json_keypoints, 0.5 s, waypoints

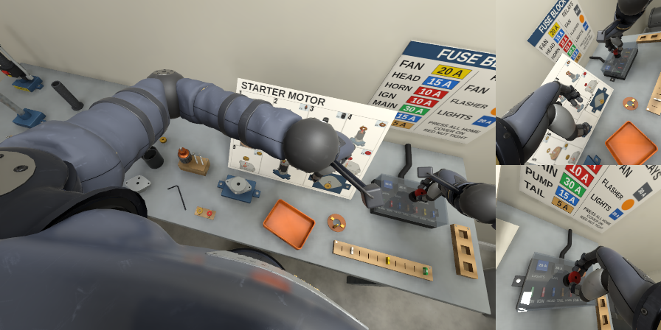R 500 -345 108, 0 0 -100, 97 -26 0, 19, tips 15 28 124, 24 63 125, 6 61 125, -10 43 56, -22 42 51. L 378 -50 254, 0 0 -100, -90 43 0, 44, tips 15 -17 124, 24 -77 125, 6 -77 125, -10 -40 66, -22 -39 60. Base. Head 23 63. Camera 108 24 708, 42 18 -89, 39 -92 0
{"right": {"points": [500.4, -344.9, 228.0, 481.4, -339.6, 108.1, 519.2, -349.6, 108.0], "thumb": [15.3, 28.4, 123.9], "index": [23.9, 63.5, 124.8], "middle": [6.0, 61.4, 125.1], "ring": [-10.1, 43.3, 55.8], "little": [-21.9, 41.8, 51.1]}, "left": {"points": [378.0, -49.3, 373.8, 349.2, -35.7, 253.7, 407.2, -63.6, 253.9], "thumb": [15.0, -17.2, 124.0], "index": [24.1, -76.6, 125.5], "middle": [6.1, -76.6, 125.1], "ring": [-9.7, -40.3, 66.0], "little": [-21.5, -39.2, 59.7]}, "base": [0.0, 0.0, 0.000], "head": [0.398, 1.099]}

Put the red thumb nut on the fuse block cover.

{"right": {"points": [500.2, -344.5, 222.0, 488.4, -340.6, 102.0, 512.2, -348.7, 102.0], "thumb": [17.0, 43.4, 119.6], "index": [22.6, 55.5, 122.3], "middle": [5.8, 54.0, 122.0], "ring": [-10.4, 42.7, 56.0], "little": [-21.2, 41.0, 51.8]}, "left": {"points": [378.1, -49.2, 373.0, 349.6, -35.4, 252.8, 407.2, -63.7, 253.1], "thumb": [15.1, -18.1, 124.1], "index": [24.0, -76.7, 125.5], "middle": [6.0, -76.7, 125.2], "ring": [-9.7, -40.1, 65.8], "little": [-21.5, -39.5, 59.3]}, "base": [0.0, 0.0, 0.001], "head": [0.397, 1.099]}
